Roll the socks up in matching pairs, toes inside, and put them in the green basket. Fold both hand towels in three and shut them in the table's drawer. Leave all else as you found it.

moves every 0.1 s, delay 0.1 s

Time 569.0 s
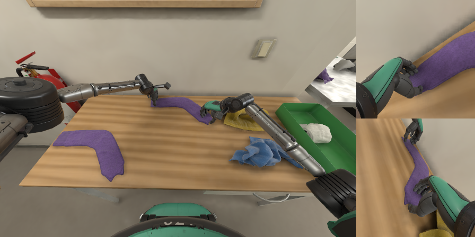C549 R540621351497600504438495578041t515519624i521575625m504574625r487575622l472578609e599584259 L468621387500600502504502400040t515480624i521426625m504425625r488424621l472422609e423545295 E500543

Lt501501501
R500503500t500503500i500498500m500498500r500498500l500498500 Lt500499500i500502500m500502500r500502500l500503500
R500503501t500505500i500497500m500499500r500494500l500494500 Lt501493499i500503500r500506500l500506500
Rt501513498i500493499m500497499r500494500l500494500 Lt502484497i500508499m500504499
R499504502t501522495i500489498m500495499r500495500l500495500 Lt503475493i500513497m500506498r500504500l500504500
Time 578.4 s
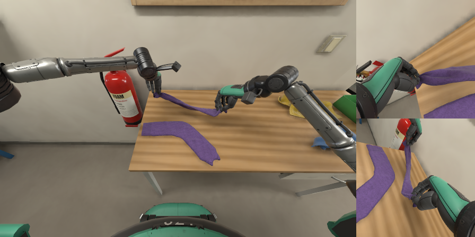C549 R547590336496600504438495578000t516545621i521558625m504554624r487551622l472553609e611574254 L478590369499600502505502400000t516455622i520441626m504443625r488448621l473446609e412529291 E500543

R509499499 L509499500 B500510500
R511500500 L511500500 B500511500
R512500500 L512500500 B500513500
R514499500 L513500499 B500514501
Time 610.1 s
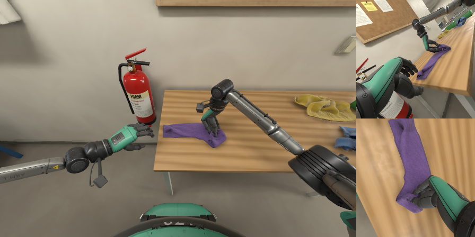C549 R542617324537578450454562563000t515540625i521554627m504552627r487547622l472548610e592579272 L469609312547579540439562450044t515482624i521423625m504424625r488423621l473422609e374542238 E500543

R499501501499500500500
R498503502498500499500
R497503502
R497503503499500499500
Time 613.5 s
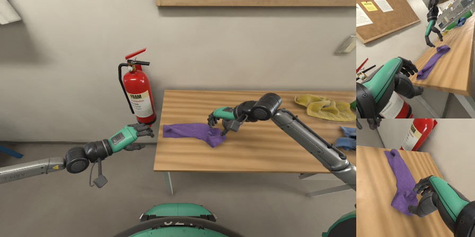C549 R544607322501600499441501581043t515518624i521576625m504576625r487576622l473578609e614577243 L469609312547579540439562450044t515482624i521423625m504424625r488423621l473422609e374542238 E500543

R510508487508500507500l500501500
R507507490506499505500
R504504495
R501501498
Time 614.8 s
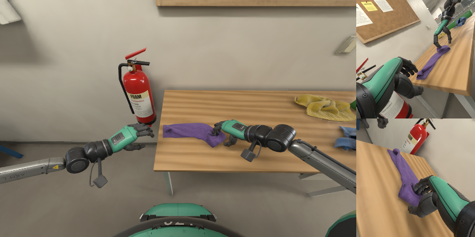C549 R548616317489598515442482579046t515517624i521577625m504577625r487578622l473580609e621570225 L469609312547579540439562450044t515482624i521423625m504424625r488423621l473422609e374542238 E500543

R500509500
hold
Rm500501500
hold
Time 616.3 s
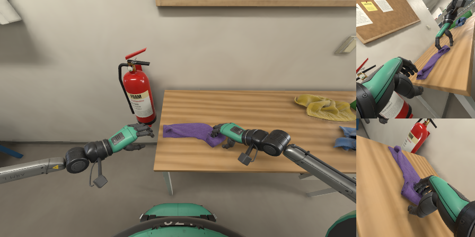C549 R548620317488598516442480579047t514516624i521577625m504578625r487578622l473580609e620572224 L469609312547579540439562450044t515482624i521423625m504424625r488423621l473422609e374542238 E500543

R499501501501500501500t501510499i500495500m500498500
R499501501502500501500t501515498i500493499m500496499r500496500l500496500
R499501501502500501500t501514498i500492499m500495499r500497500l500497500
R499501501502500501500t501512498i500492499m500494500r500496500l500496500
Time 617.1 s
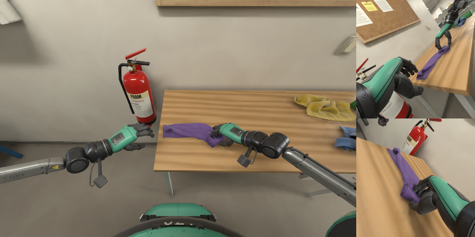C549 R547621318484596521443474578028t515528624i521569625m504572625r487568622l472570609e619573223 L469609312547579540439562450044t515482624i521423625m504424625r488423621l473422609e374542238 E500543

R499501502503500502500t501510498i500495499m500497500l500498500
R499500501503500503500t501512496i500493498m500496499r500498500l500498500
R499500501503500503500t501510497l500498500
R499501501503500502500t501508497i500494498m500497499r500498500l500498500
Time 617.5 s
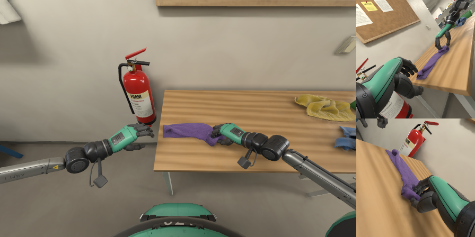C549 R546621319481595525444469577011t516540621i521563624m504568624r487565622l472567609e619573221 L469609312547579540439562450044t515482624i521423625m504424625r488423621l473422609e374542238 E500543

R499501501504500502500i499494499m500497500l500498500
R499501501504500503500t500506498r500498500
R499501501505500504500l500499500
R500501501505500504500t501506498i500494498m500498499r500498500l500498500
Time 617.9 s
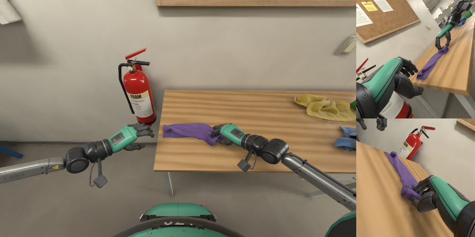C549 R546621320478592531445462575008t516542620i521562624m504565624r487563622l472565609e619574220 L469609312547579540439562450044t515482624i521423625m504424625r488423621l473422609e374542238 E500543

R500502500506500504500t501507498i500493498m500498499
R500501500507500505500
R500501500507500506500m500498500
R500501501508500506500r500499500
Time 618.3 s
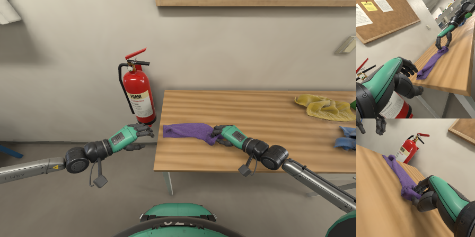C549 R545621320471587539449451571006t516542621i521562624m504564624r487562622l472563609e619573217 L469609312547579540439562450044t515482624i521423625m504424625r488423621l473422609e374542238 E500543

R500502501509500506500l500499500
R499501500506500505500t501507498i500492498m500498500
Rr500499500
hold
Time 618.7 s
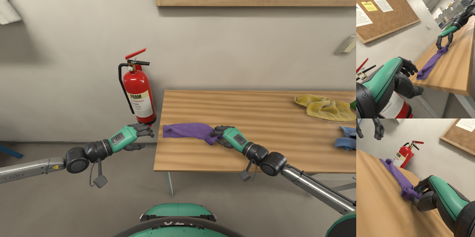C549 R545621321465581548453441565006t516543621i521562625m504564624r487561622l472562609e619572217 L469609312547579540439562450044t515482624i521423625m504424625r488423621l473422609e374542238 E500543

R500501501t501508497i499491497m500497499r500498500l500499500
hold
hold
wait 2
R499501501
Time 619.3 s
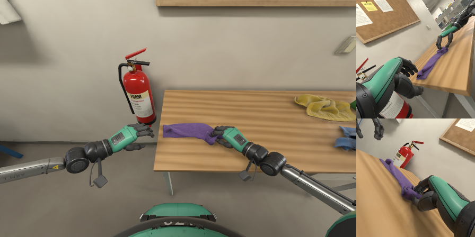C549 R545621321465581548453441565005t516543621i520562625m504563624r487560622l472561609e620572217 L469609312547579540439562450044t515482624i521423625m504424625r488423621l473422609e374542238 E500543

hold
R500501500
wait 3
R500501501
hold
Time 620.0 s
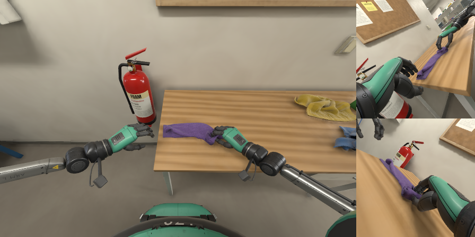C549 R545622321465581548453441565005t515543621i520562625m504563624r487560622l472561609e619572217 L469609312547579540439562450044t515482624i521423625m504424625r488423621l473422609e374542238 E500543

hold
hold
R499501500
hold
hold
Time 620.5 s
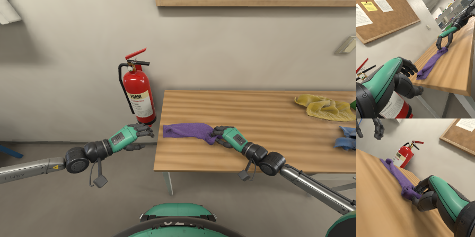C549 R545622321465581548453441565005t515543621i520562625m504563624r487560622l472561609e619572217 L469609312547579540439562450044t515482624i521423625m504424625r488423621l473422609e374542238 E500543

hold
hold
R500501501
hold
hold
R500501500
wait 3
R499497502498499498500
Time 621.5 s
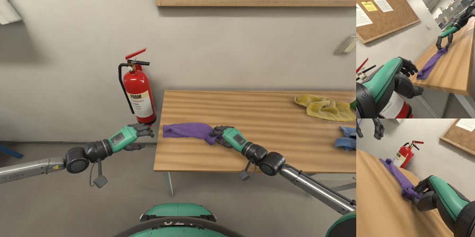C549 R545622321465581548453441565005t515543621i520562625m504563624r487560622l472561609e619572217 L469609312547579540439562450044t515482624i521423625m504424625r488423621l473422609e374542238 E500543

R498492503494499495500
R497486505491498493500
R496483506489498492500l501499500
R495484506489498491500
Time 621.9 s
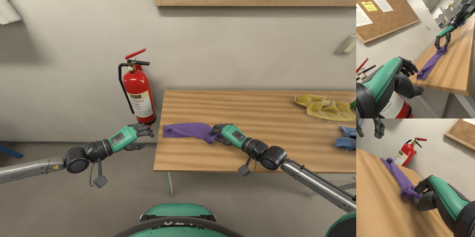C549 R544619322469586541448449569005t515543621i520562625m504563624r487560622l472561609e620572219 L469609312547579540439562450044t515482624i521423625m504424625r488423621l473422609e374542238 E500543

R495487506489497490500
R495489506489496490500i500491498
R496490507488496490500
R495491507489496490500r500499499
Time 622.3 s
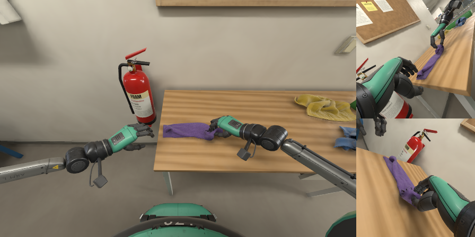C549 R543614324481595524439469573005t515542621i521562625m504563624r487560622l473560609e620572229 L469609312547579540439562450044t515482624i521423625m504424625r488423621l473422609e374542238 E500543

R494491507489496491500t501509497i500491497m500497499
R493493507489495491500
R493495507489495490500r500499500l500499500
R493497507490495490500t501510496i499491497
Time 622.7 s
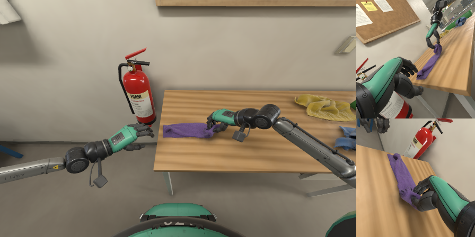C549 R541611326494600507431491572005t515542622i521561625m504562624r487559621l473560609e615575243 L469609312547579540439562450044t515482624i521423625m504424625r488423621l473422609e374542238 E500543

R492498507490494490500
R492499506491493489500
R492500506491493489500
R491501505492493489500
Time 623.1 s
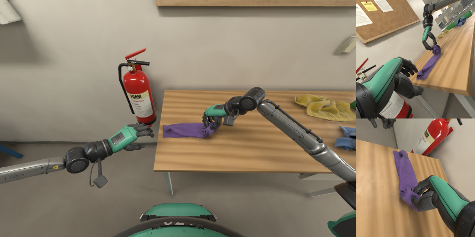C549 R538610328510599493425512565005t515542622i521561625m504562624r487558621l473560609e608577257 L469609312547579540439562450044t515482624i521423625m504424625r488423621l473422609e374542238 E500543

R491500505492493490500
R492500505493493490500
R493501504493494491500
R494501503495496493500
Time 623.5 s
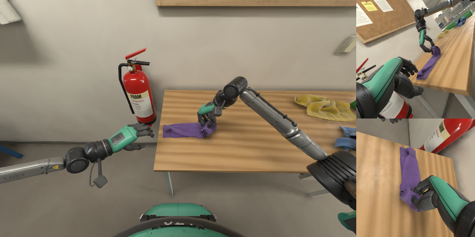C549 R535610330526595483422532554005t515542622i521561625m504562624r487558621l473559609e599577269 L469609312547579540439562450044t515482624i521423625m504424625r488423621l473422609e374542238 E500543

R495500502497497496500
R498500501498498498500
R500500500
hold
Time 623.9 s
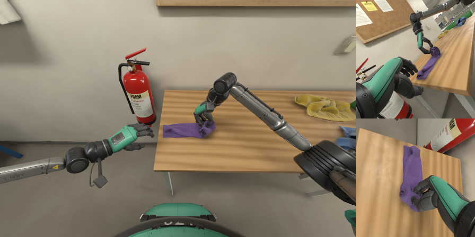C549 R534610331534591478422541548004t515542622i521561625m504562624r487558621l473559609e594576274 L469609312547579540439562450044t515482624i521423625m504424625r488423621l473422609e374542238 E500543

hold
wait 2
R498502500499499498500
R497505501498497496500
R495507502497495494500
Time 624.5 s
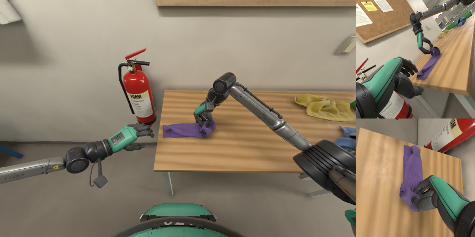C549 R533610331536591478422542547004t515542622i521561625m504562624r487558621l473559609e593576274 L469609312547579540439562450044t515482624i521423625m504424625r488423621l473422609e374542238 E500543

R493507503497494493500
R491507503497493493500
R491506503497492493500
R491505502497492493500
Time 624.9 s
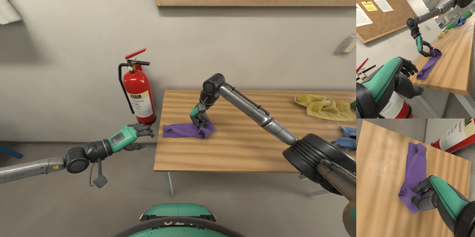C549 R531613332546586478423551538004t515542622i521561625m504561624r487558621l473559609e587575279 L469609312547579540439562450044t515482624i521423625m504424625r488423621l473422609e374542238 E500543

R491504502497492493500
R490504503497493493500
R490503503498493493500
R492501502499494495500
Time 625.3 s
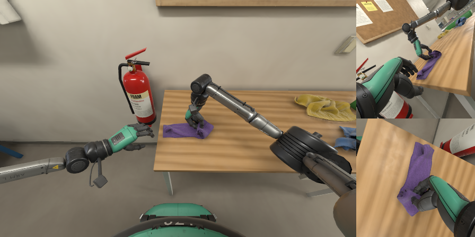C549 R527615333557579479425561527004t515542622i520561625m504561624r487558621l473559609e579573284 L469609312547579540439562450044t515482624i521423625m504424625r488423621l473422609e374542238 E500543

R495501501499496497500
hold
R499500500
R499499500500500500500
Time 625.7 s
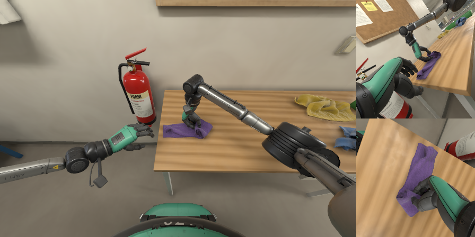C549 R525616334563576482427565521004t515542622i520561625m504561624r487558621l473559609e575572286 L469609312547579540439562450044t515482624i521423625m504424625r488423621l473422609e374542238 E500543

hold
hold
hold
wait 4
R500500500
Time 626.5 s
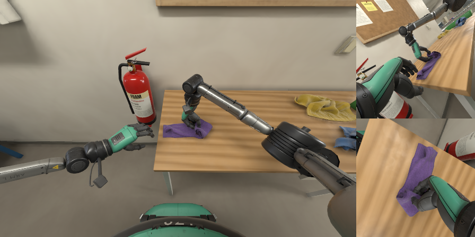C549 R525616334563576482427565521004t515542622i520561625m504561624r487558621l473559609e575572286 L469609312547579540439562450044t515482624i521423625m504424625r488423621l473422609e374542238 E500543

R500501500500499500500t501505498i500494498m501499500r500501500l500502500
R499501500t500495501i500499500m500501501r500504500l500504500
R498500500t499488502i500503500m500502501r500506500l500506500
R498499500500499500500t499486502i500505500m500504501r500507500l500507500
R497499501t500490502m500502501r500503500l500504500
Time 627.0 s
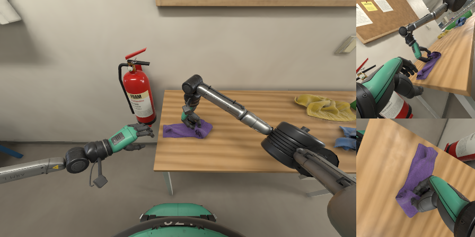C549 R524616334563576483427565521010t515537623i521561625m504562625r487562621l473563609e575572286 L469609312547579540439562450044t515482624i521423625m504424625r488423621l473422609e374542238 E500543

R496499501500499502500t500494501i500505501m500504501r500504500l500504500
R494499501500499503500m500503500
R493498501501499503500t500497500i500503501m500504500r500504500l500504500
R493497502501499503500t500499500i500501500m500501500r500502500l500502500
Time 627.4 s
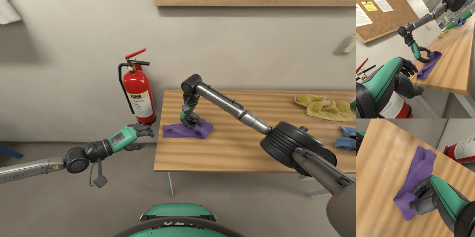C549 R523616335562577484425564519026t515526625i521567626m504567626r487567621l473569609e574572286 L469609312547579540439562450044t515482624i521423625m504424625r488423621l473422609e374542238 E500543

R494496501501499504500t500497500i500503500m500504500r500504500l500504500
R496496501501500505500t500499500i500501500m500501500r500501500l500501500
R499493500502500508500t500496500i500504500m500505500r500504500l500504500
R502489500503501511500t500499500i500501500m500501500r500501500l500501500
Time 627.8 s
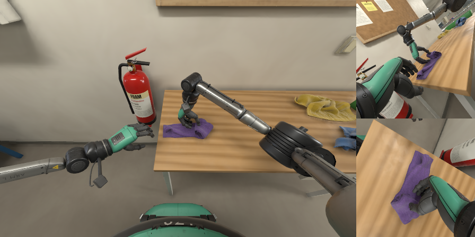C549 R520614336557581485422559519032t515524625i521570626m504570626r487571621l473573609e574572286 L469609312547579540439562450044t515482624i521423625m504424625r488423621l473422609e374542238 E500543

R504485499504502512500t500495500i500505500m500505500r500505500l500505500
R504484499503502512500t501499500i500501500m500501500r500501500l500501500
R504485500503501513500t501495500i500505500m500505500r500505500l500505500
R505488500503501513500t500499500i500501500m500501500r500501500l500501500
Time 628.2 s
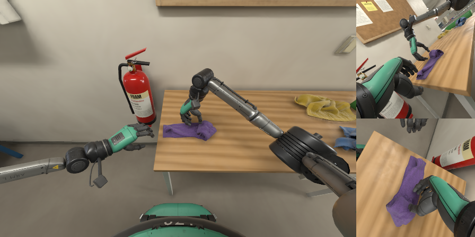C549 R520609336542590489413544524039t515520625i521574626m504574626r487574621l473576609e581574283 L469609312547579540439562450044t515482624i521423625m504424625r488423621l473422609e374542238 E500543

R506493499504502513500t500495500i500504500m500504500r500504500l500504500
R508497498504502514500t500498500i500501500m500501500r501501500l500501500
R511499497504502514500t500496500i500503500m500503500r501503500l500503500
R514500496504502514500t500499500m500501500r500501500l500501500
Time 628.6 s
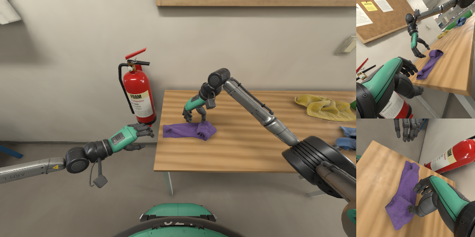C549 R522606335523597493407524528046t515517625i521577626m504578626r487578621l472580609e589577276 L469609312547579540439562450044t515482624i521423625m504424625r488423621l473422609e374542238 E500543

R516501496505502514500t500497500i500503500m500502500r500503500l500503500
R518501495505503514500t500498500r500502500l500502500
R519500495504503513500t500498500m500502500r500502500l500502500
R518501495503502511500t500498500i500501500r500502500
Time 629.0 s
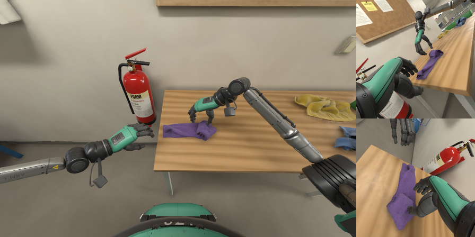C549 R528606334502600500405502532051t515514625i521580626m504580626r488580621l472583609e599580265 L469609312547579540439562450044t515482624i521423625m504424625r488423621l473422609e374542238 E500543

R514501496503501508500l500501500
R510501497502501506500
R505501499
R502500500500500501500
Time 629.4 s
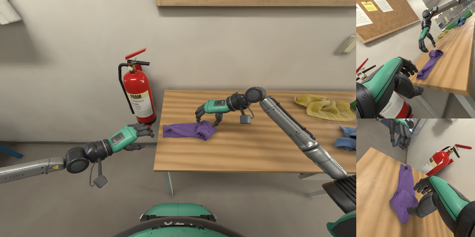C549 R534607332488599505407487534054t515512625i521581626m504581626r488582621l472584609e605581256 L469609312547579540439562450044t515482624i521423625m504424625r488423621l473422609e374542238 E500543

hold
hold
hold
R500500499
R502501499t500499500i500502500m500502500r500501500l500501500
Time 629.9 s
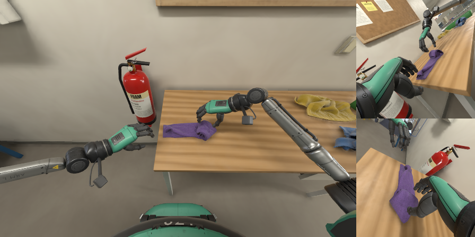C549 R534607332487599505407486534054t515512625i521581626m504581626r488582621l472584609e605581255 L469609312547579540439562450044t515482624i521423625m504424625r488423621l473422609e374542238 E500543

R505501498500500501500
R508502496t500497500i500504500m500504500r500503500l501502500
R510504495501500501500l501502500
R510506496501500502500t500495500i500504500m500504500r500504500l501502500
